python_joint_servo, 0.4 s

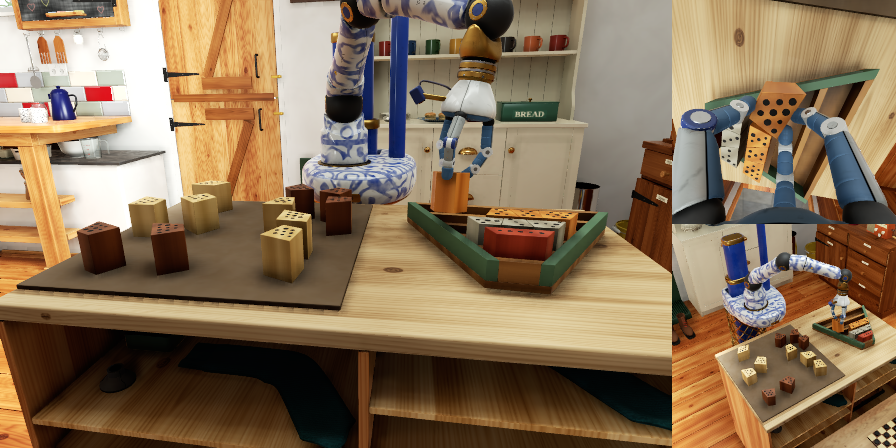R joints -14 46 36 69 -36 76 -107, 557 271 143, 10 -15 -98, -92 36 -15, 34, tips 0 -43 147, 12 10 149, -13 10 148. Torso joints 479. Base. Camera 1318 192 285, -94 -16 -30, -17 99 -2
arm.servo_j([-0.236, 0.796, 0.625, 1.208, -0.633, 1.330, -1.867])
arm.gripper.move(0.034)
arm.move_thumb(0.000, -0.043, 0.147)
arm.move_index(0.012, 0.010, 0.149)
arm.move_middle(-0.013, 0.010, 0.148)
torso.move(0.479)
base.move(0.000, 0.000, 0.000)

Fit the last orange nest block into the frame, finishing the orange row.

arm.servo_j([-0.263, 0.875, 0.657, 1.154, -0.704, 1.274, -2.095])
arm.gripper.move(0.019)
arm.move_thumb(0.000, -0.026, 0.143)
arm.move_index(0.011, 0.000, 0.146)
arm.move_middle(-0.013, 0.000, 0.146)
